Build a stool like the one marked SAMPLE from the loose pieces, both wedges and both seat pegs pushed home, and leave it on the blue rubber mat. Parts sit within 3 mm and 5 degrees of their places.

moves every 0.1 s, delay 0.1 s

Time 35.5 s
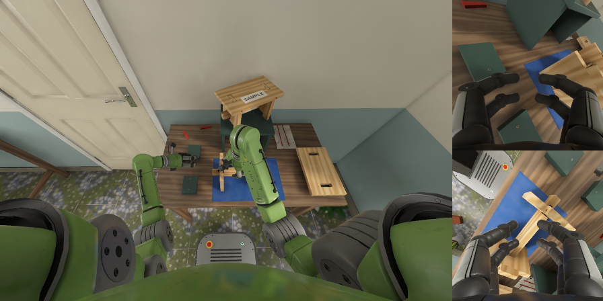C556 R510654328488599507428486568031t518476647i518524647m482524647r482476646e548627261 L457677359559567544580455461025t518522630i518481630m482480630r482519630e449634261

R480497477504464505500 L494498506492492506500t500499501i500498501m500499501r500502501
R480497477504464504500 L498499502
R480496478504465504500 Li500498501
R481496479504466504500 Lm500499500
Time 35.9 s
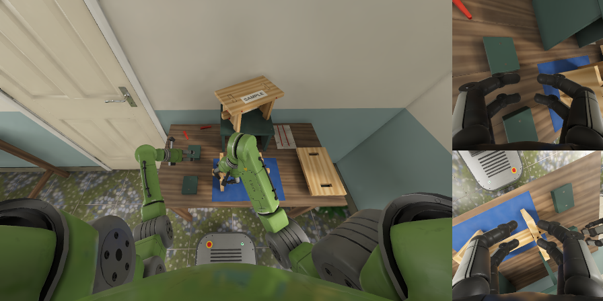C556 R502653319479598505405478523031t518476647i518524647m482524647r482476646e549627256 L454677362550575543587457474024t518520631i518481631m482481631r482520631e449633262

R484497482503472504500
R489498487502480503500
R494499492501489502500
R498499496500495501500
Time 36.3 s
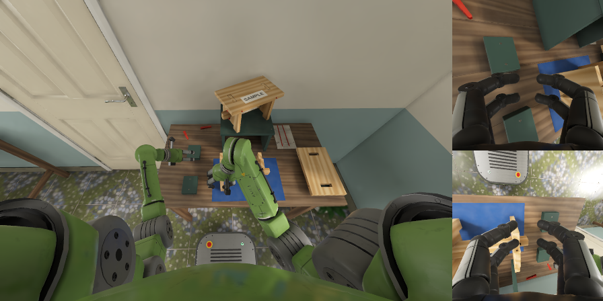C556 R496652313474596500404474489031t518476647i518524647m482524647r482476646e549626255 L454677362550575543587457474024t518520631i518480631m482480631r482520631e449633263

Re507475490
Re507476490
hold
B503500500
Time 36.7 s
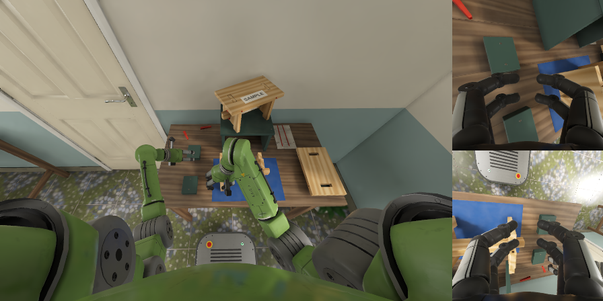C556 R495652312473596499405473485031t518476647i518524647m482524647r482476646e549626255 L454677362550575543587457474024t518520631i518480631m482480631r482520631e449633262

B511501500
B523501500
B535502500
B544502500
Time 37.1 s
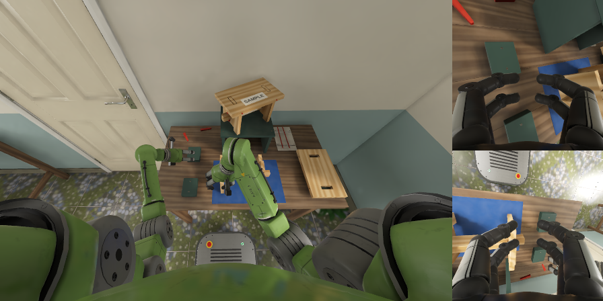C556 R495651314473596500405473485031t518476647i518524647m482524647r482476646e549626258 L454676363550575543587457474024t518520631i518480631m482480631r482520631e449633265

B551503500
B553502500
B553502500
B548502500
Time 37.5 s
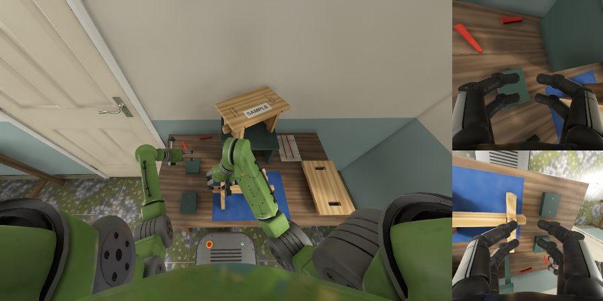C556 R495652312473596499405473485031t518476647i518524647m482524647r482476646e550626254 L454678361550575543586457474024t518520631i518480631m482480631r482520631e449633261

B541503501
B532502501
B520501500
B509500500
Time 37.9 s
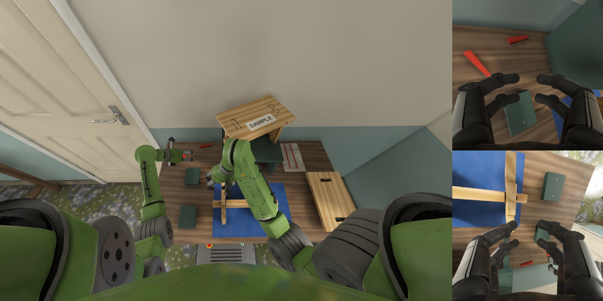C557 R495652311473596499405473485031t518476647i518524647m482524647r482476646e550626253 L454677361550575543586457474024t518520631i518480631m482480631r482520631e450633260

hold
hold
hold
hold
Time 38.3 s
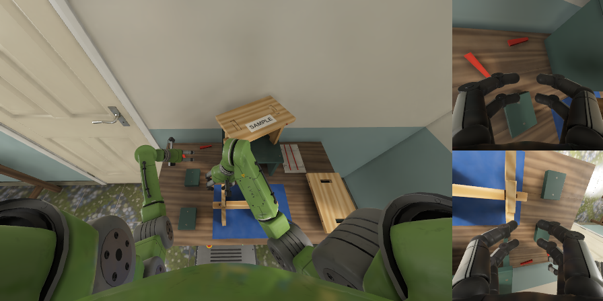C556 R495652312473596499405473485031t518476647i518524647m482524647r482476646e549626255 L454677362550575543587457474024t518520631i518480631m482480631r482520631e449633263

hold
hold
hold
hold
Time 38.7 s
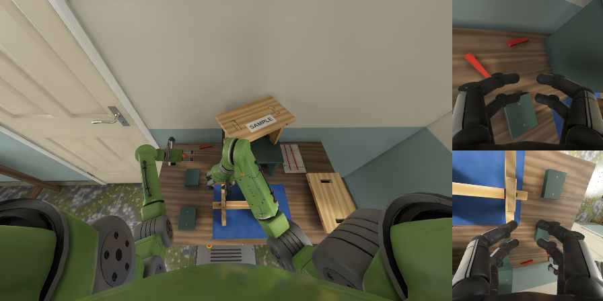C556 R495652312473596499405473485031t518476647i518524647m482524647r482476646e549626254 L454677362550575543586457474024t518520631i518480631m482480631r482520631e449633262

hold
L500499499
L498503503497497502500
L494507507493493505500
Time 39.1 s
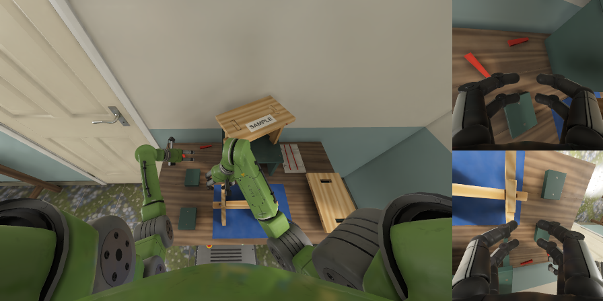C556 R495652312473596499405473485031t518476647i518524647m482524647r482476646e549626255 L454678362549576542587457476024t518520631i518480631m482480631r482520631e449633263

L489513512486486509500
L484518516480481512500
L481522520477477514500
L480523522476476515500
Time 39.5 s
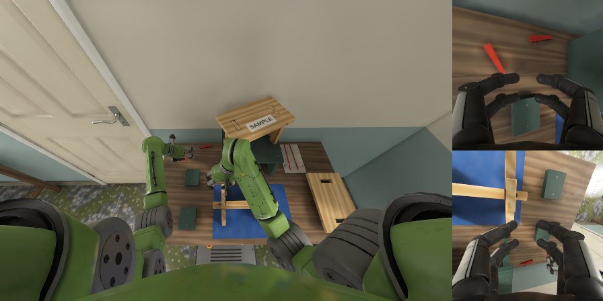C556 R495652312473596499405473485031t518476647i518524647m482524647r482476646e549626255 L447686369528591530595469508024t518520631i518480631m482480631r482520631e448629275

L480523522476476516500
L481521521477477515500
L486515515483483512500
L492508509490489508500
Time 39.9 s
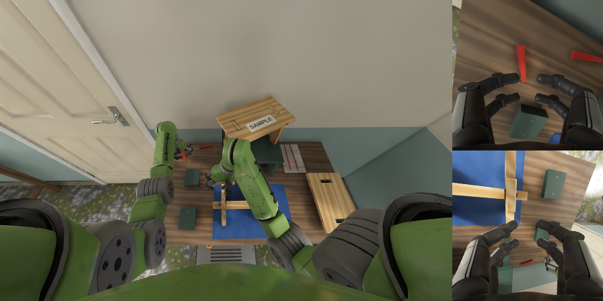C556 R495652312473596499405473485031t518476647i518524647m482524647r482476646e549626255 L439694375506600507591492540024t518520631i518480631m482480631r482520631e447621293

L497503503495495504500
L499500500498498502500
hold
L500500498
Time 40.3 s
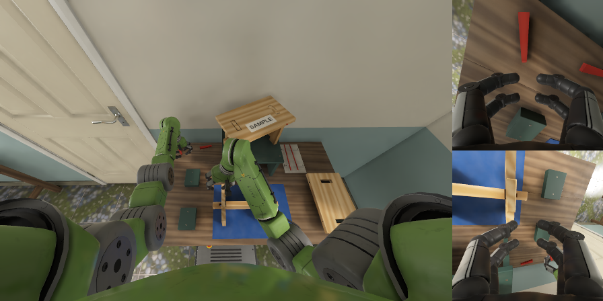C556 R495652312473596499405473485031t518476647i518524647m482524647r482476646e550626254 L437696377500600500588500547024t518520631i518480631m482480631r482520631e447616303

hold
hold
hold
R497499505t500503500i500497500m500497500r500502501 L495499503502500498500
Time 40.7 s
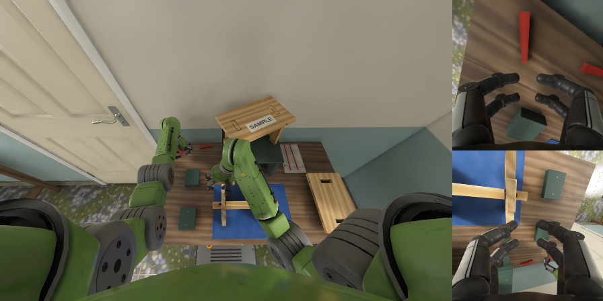C556 R495652312473596499405473485031t518476647i518524647m482524647r482476646e549626254 L437696377500600500588500547024t518520631i518480631m482480631r482520631e447616302

R493499512500500499500t500505500i500494500m500494500r500504501 L490499506503499495500
R487499524500500498500t500505500r500504500 L485498510504499493500
R481499534501500497500t500501500i500498500m500498500r500502500 L484498511505499492500
R478499539501500497500t500506498i500491497m500491497r500510497 L488499508
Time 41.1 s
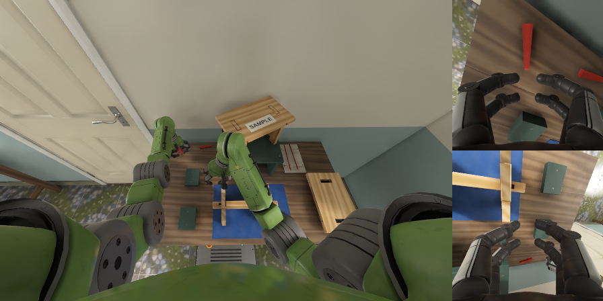C556 R490652322476597499404476485021t518481647i518519647m482519647r482480647e543624264 L432696381509600505587490547024t518520631i518480631m482480631r482520631e442614305

R479499538501500497500t500501500i500499500m500499500r500502500
R485498528501501498500t500503499i500494498m500494498r500505498
R492497517501501499500t500498501i500503501m500503501r500498501
R498498507
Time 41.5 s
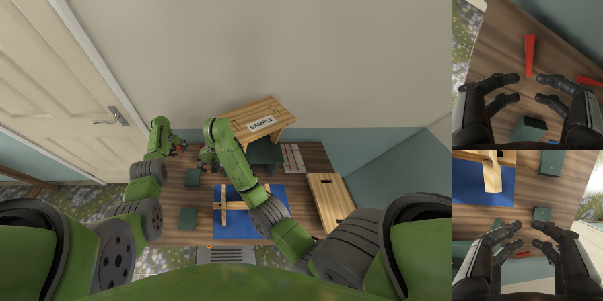C556 R484652333479598499403479486014t518484646i518514645m482514645r482485645e536621274 L431696382510599506587488548024t518520631i518480631m482480631r482520631e442614304

R500499502m500503501
hold
hold
L500499499500500499500
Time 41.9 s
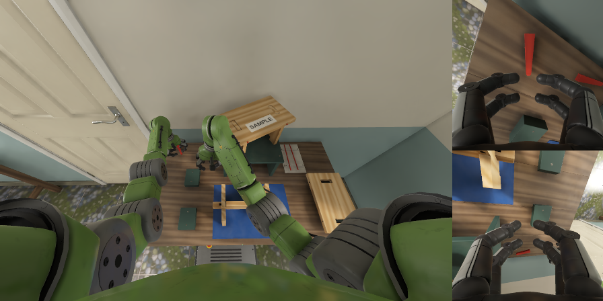C556 R483652335479598500403479486019t518482646i518517646m482517646r482483646e535621276 L431696382510599506587488548024t518520631i518480631m482480631r482520631e442614305

hold
L501499499
hold
hold
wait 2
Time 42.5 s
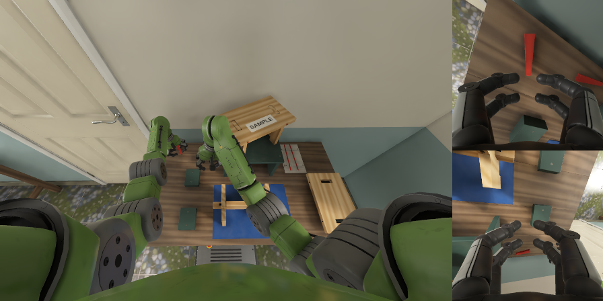C556 R483652334479598500403479486019t518482646i518517646m482517646r482483646e535621275 L431696382511599506587488548024t518520631i518480631m482480631r482520631e441614305

hold
L501498499
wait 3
L503510500
L505520501500500501500
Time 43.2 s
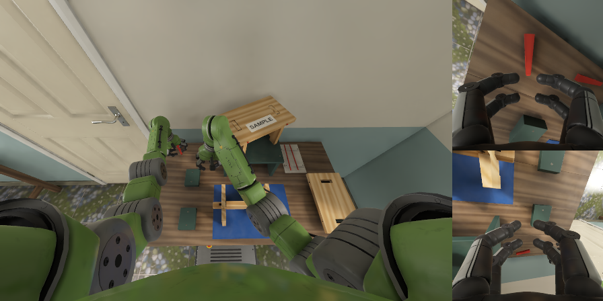C556 R483652334479598500403479486019t518482646i518517646m482517646r482483646e535621275 L431696382511599506587488548024t518520631i518480631m482480631r482520631e441614305

L505526500
L503523500
L502517499
L501509499
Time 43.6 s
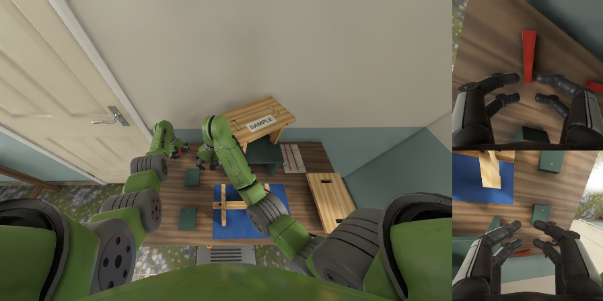C556 R483652334479598500403479486019t518482646i518517646m482517646r482483646e535621275 L432706382510599505587488548024t518520631i518480631m482480631r482520631e441612310

hold
hold
hold
hold
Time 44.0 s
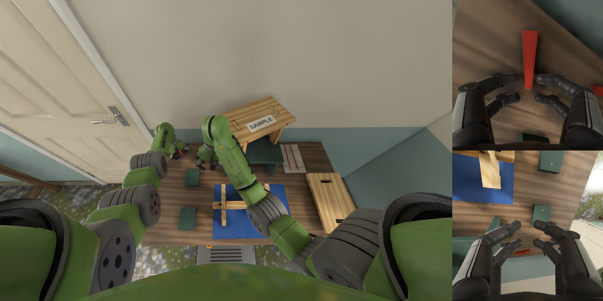C556 R483652335479598500403479486019t518482646i518517646m482517646r482483646e535621276 L432708383510599506587488548024t518520631i518480630m482481630r482520631e441612311

Lt500497500i500502501m500502501r500497500
Lt500495500i500504501m500504501r500495500
Lt500495500r500495500
Lt500496500i500505500m500505500r500495500
Lt500497500i500505500m500505500r500495500
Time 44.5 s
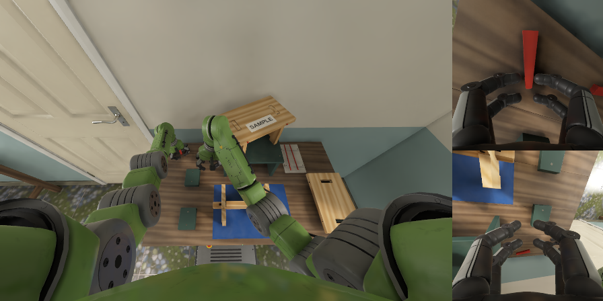C556 R483652335479598500403479486019t518482646i518517646m482517646r482483646e535621276 L432708383510599506587488548015t518515631i518484631m482484630r482516631e441612311

Lt500497500i500505500m500505500r500495500
Lt500497500i500504501m500504501r500496500
Lt500500499i500501500m500501500r500498499
Lt500498497i500505497m500503497r500496497
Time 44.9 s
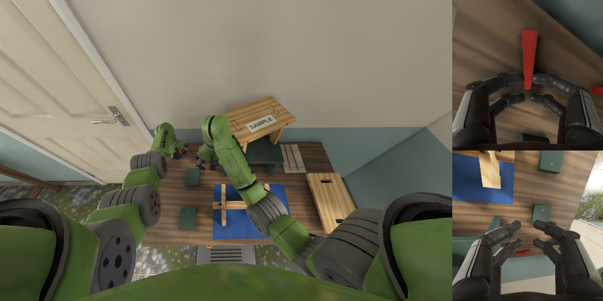C556 R483652335479598500403479486019t518482646i518517646m482517646r482483646e535621276 L432708383510599506587488548009t518513631i518488631m482489631r482511631e441612311

Lt500495496i500509495m500507495r500493495
Li500509495m500507495r500492495
Lt500493497i500510495m500507497r500493497
hold
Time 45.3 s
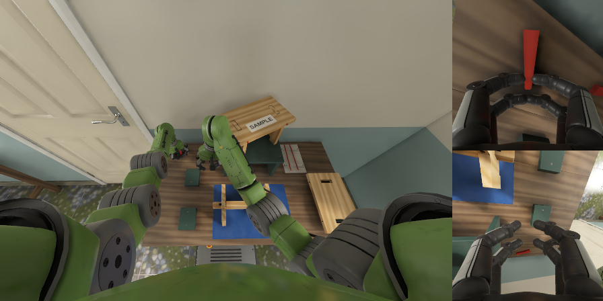C556 R483652334479598500403479486019t518482646i518517646m482517646r482483646e535621275 L433708383510599506587488548007t518513629i518489630m482493627r482506627e441612310

hold
hold
R491499501500499495500 L501492498
R481499503500499491500 L501485498
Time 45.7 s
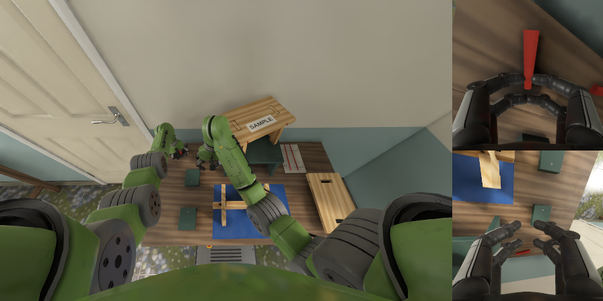C556 R483652335480598500403480486019t518482646i518517646m482517646r482483646e534620276 L433708383510599506587488548007t518512630i518489630m482494628r482506628e441613310

R471498504501500487500 L502474496503502499500
R469498503501500486500 L505468491507506497500e504522467
R477497501501500490500 L511469482513512494500e506534450
R490498499501500495500 L517474475519517491500
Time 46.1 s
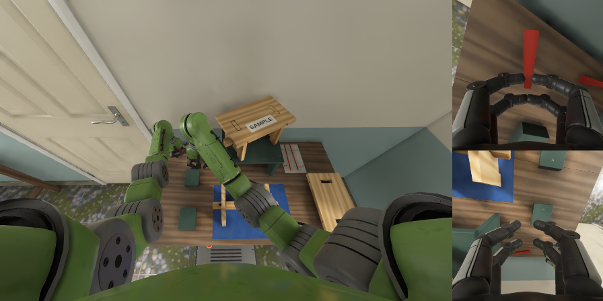C556 R472652336498600499401498485019t518482646i518517646m482517646r482483646e522612282 L434698380513598512589483542007t518512630i518489630m482494628r482506628e444622295

R499499499 L522478470523520489500
L524479468526522489500
L524481468527523488500
L523482469527524488500
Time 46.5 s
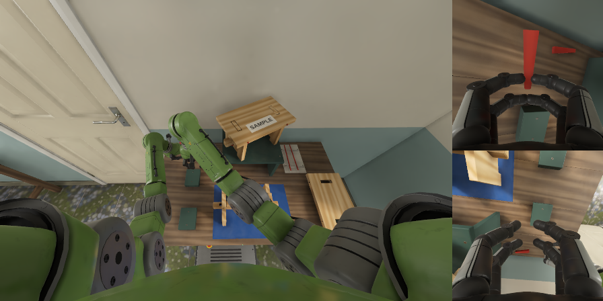C556 R471652337500600500401500485019t518482646i518517646m482517646r482483646e521612283 L443689370533587537593463506007t518512630i518489630m482494628r482506628e447633271

L522483470527524488500t500495498
L522485470527523487500
R501499499 L523490470527523487500
L524495470528524487500
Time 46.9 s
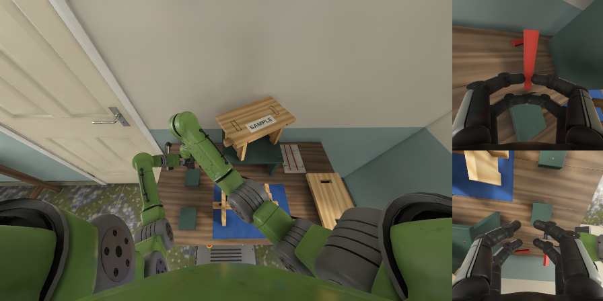C556 R471652337500600500401500485019t518482646i518517646m482517646r482483646e521612283 L453681358560562550580454461007t518512630i518489630m482494628r482506628e450638256

L523499470528524488500
L523501471528524488500m500505498r500495498
L523502472527523487500
L523503472527523487500m500504498r500496498
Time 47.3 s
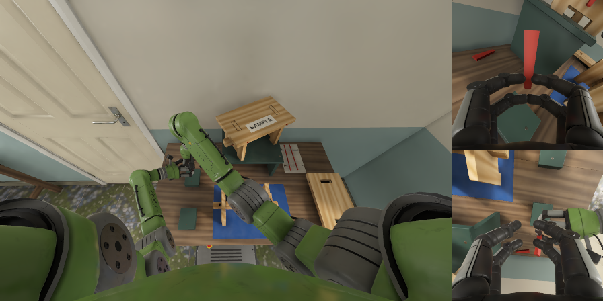C556 R471652337500600500401500485019t518482646i518517646m482517646r482483646e521612283 L463680346584532544554467422007t518512630i518489630m482494628r482506628e449640256

L523503472527523488500t500495498
L522502474525522489500
L517501480519517492500t500496498i500509495
L512500487513511494500m500503498r500497498
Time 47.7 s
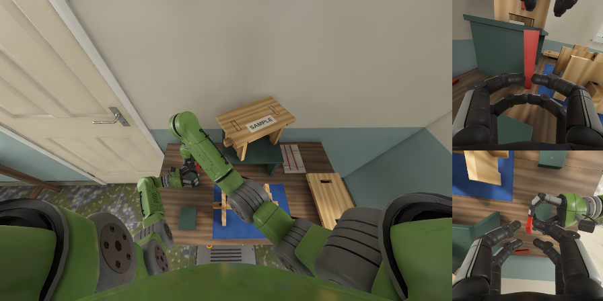C556 R471652337500600500401500485019t518482646i518517646m482517646r482483646e521612283 L472681334597505523523492403007t518512630i518489630m482494628r482506628e446640262

L507499493507506497500
L504499496503503499500
hold
L501500499500501500500
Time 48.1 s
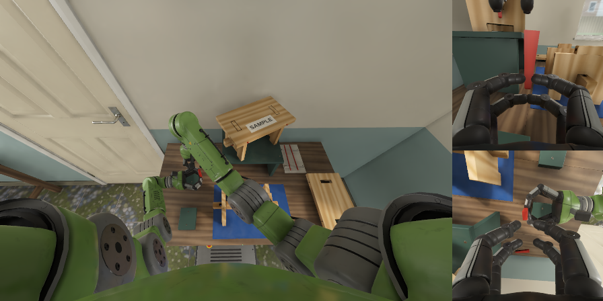C556 R471652337500600500401500485019t518482646i518517646m482517646r482483646e521612283 L474681332599500516516500401007t518512630i518489630m482494628r482506628e445640264

hold
hold
hold
hold
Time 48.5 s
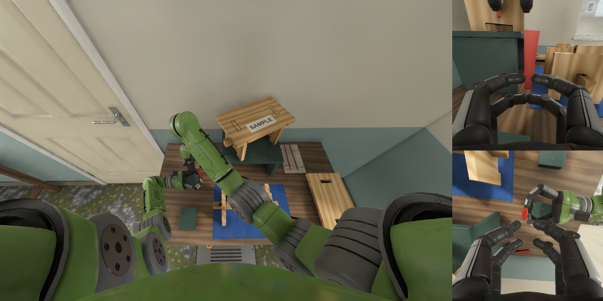C556 R471652337500600500401500485019t518482646i518517646m482517646r482483646e521612283 L474681332599500515515500401007t518512630i518489630m482494628r482506628e445640265

hold
R502499499
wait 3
R503506498501498501500
R505514496503497502500
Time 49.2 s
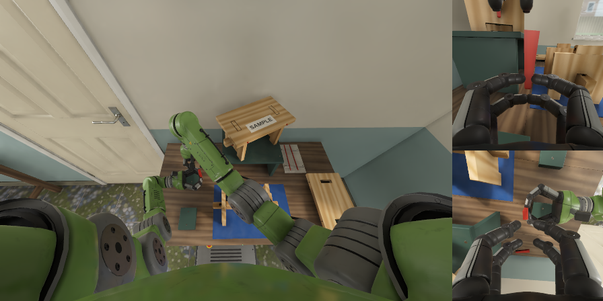C556 R471652337500600500401500485019t518482646i518517646m482517646r482483646e521612283 L474681332599500515515500401007t518512630i518489630m482494628r482506628e445640265

R505518496
R503516497
R501512499
R501509499
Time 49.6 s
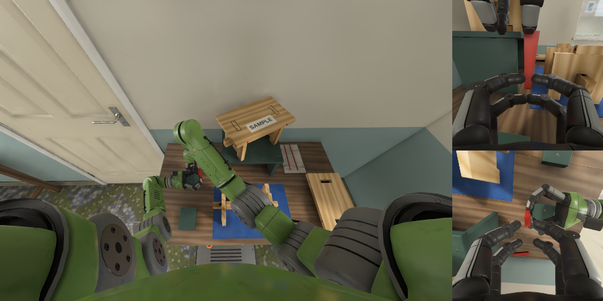C556 R472659336498600503402499482019t518482646i518517646m482517646r482483646e523618281 L474681332599500515515500401007t518512630i518489630m482494628r482506628e445640265

R501505499
R501501499
hold
hold
Rt500505500i500496500m500496500r500504500
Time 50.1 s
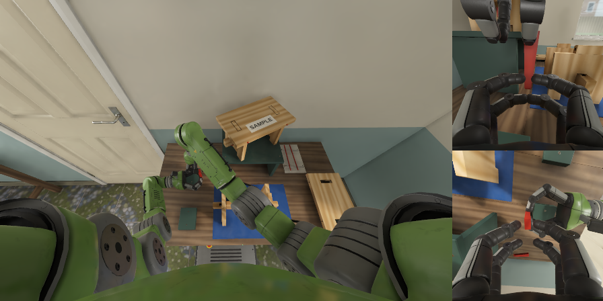C556 R472661336498600503402499482019t518482646i518517646m482517646r482483646e524619280 L474681332599500515515500401007t518512630i518489630m482494628r482506628e445640265

hold
Rt500505500i500495500m500495500r500505500
Rt500505500i500495500m500495500r500505500
Rt500505500i500495500m500495500r500505500
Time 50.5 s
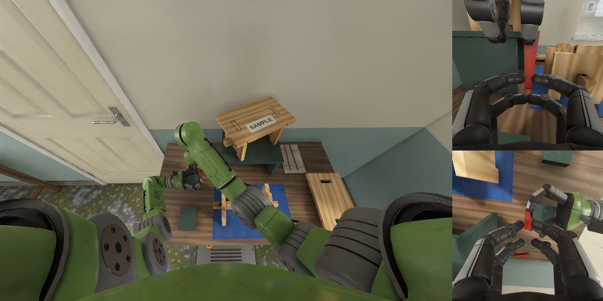C556 R472661336498600503402499482009t518488647i518513647m482512646r482488646e524619280 L474681332599500515515500401007t518512630i518489630m482494628r482506628e445640265

Rt500503500i500499500m500495500r500505500
Rt500499500i500500499m500495500r500505500
Ri500500499m500495500r500505500
Rt500508497i500489496m500492496r500508496
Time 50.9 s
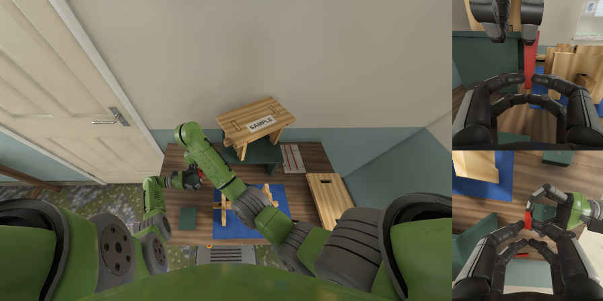C556 R472661336498600503402499482009t518488647i518513647m482507647r482493647e524619280 L474681332599500515515500401007t518512630i518489630m482494628r482506628e445640265

Rt500522489i500471485m500475484r500525484
Rt500532480i500458470m500461469r500539469
Rt500533477i500455465m500459466r500541466
Lt500497499i500507496m500503499
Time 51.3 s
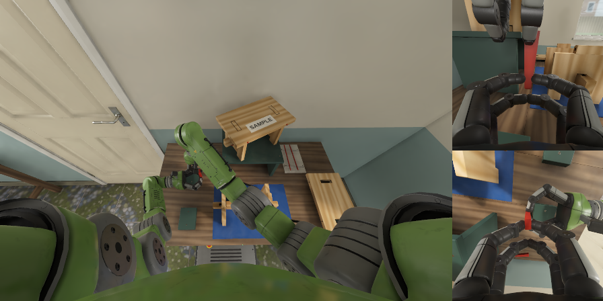C556 R472661336498600503402499482003t518492646i518511646m482505645r482495645e524619280 L474681332599500515515500401007t518512630i518489630m482494628r482506628e445640265

Rt500532478i500455466 Lt500499500i500503499m500501500r500499500
Rt500531479 Lt500501500i500499500m500499500r500501500
Lt500501500m500499500
Lt500502500i500498500m500498500r500502500
Lt500503500i500498500m500497500r500503500
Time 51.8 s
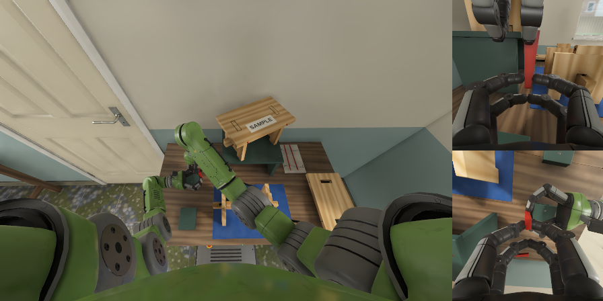C556 R472661336498600503402499482003t518492646i518511646m482505645r482495645e524619280 L474681332599500515515500401011t518514631i518487631m482492629r482507629e445640265

R502499499 Lt500506499i500494499m500492500r500508500
R506499500 Lt500505500i500493500m500490501r500511501
R511498500500499501500
R516497496500494500500 Lm500495501
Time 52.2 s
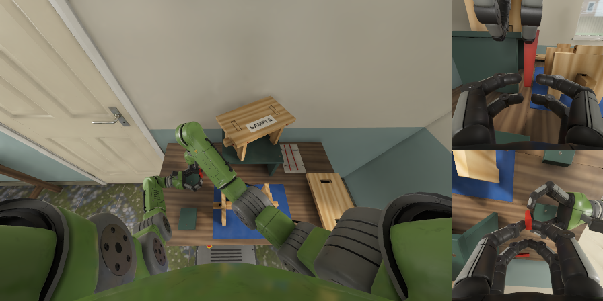C556 R474661337498600503402498482003t518492646i518511646m482505645r482495645e525619280 L474681332599500515515500401023t518520631i518481630m482483629r482517629e445640265

R519496490500488499500 Lm500497501r500503501
R515497480500479499500
R510498471500471498500
R505499466499467497500
